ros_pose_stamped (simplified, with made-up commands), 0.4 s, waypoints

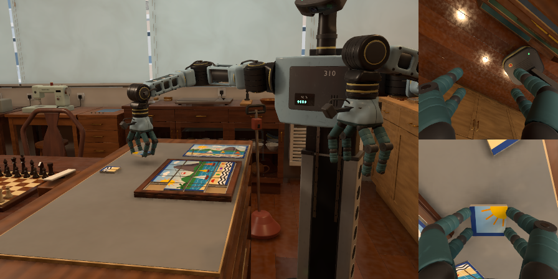R 315 -595 58, 0 0 -100, -10 -100 0, 50, tips 19 -33 130, 19 34 131, -19 34 131, -19 -33 131. L 507 198 181, 0 0 -100, -59 -81 0, 75, tips 19 46 130, 19 -46 131, -19 -46 131, -19 46 131. Base. Camera 1269 332 397, -82 -53 -22, -54 84 -2
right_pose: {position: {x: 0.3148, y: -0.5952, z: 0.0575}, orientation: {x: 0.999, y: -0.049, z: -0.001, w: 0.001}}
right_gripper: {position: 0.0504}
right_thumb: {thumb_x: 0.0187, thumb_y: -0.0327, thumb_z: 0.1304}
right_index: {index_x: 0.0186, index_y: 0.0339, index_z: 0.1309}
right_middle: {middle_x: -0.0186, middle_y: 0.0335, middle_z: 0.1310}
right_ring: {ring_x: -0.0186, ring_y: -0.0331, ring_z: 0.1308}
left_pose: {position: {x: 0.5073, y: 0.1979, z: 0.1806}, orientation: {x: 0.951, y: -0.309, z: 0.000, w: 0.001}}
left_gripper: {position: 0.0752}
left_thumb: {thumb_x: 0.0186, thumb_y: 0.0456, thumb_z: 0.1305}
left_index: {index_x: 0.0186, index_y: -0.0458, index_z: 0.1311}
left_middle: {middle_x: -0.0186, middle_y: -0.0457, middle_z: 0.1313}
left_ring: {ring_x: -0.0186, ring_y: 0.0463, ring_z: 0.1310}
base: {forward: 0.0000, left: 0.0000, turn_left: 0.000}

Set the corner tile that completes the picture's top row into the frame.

right_pose: {position: {x: 0.3692, y: -0.5309, z: 0.0623}, orientation: {x: 0.921, y: -0.389, z: -0.003, w: 0.001}}
right_gripper: {position: 0.0354}
right_thumb: {thumb_x: 0.0187, thumb_y: -0.0199, thumb_z: 0.1284}
right_index: {index_x: 0.0186, index_y: 0.0132, index_z: 0.1263}
right_middle: {middle_x: -0.0186, middle_y: 0.0122, middle_z: 0.1264}
right_ring: {ring_x: -0.0186, ring_y: -0.0136, ring_z: 0.1269}
left_pose: {position: {x: 0.5077, y: 0.1977, z: 0.1804}, orientation: {x: 0.951, y: -0.309, z: 0.000, w: 0.002}}
left_gripper: {position: 0.0754}
left_thumb: {thumb_x: 0.0186, thumb_y: 0.0458, thumb_z: 0.1305}
left_index: {index_x: 0.0186, index_y: -0.0462, index_z: 0.1310}
left_middle: {middle_x: -0.0186, middle_y: -0.0457, middle_z: 0.1312}
left_ring: {ring_x: -0.0186, ring_y: 0.0465, ring_z: 0.1311}
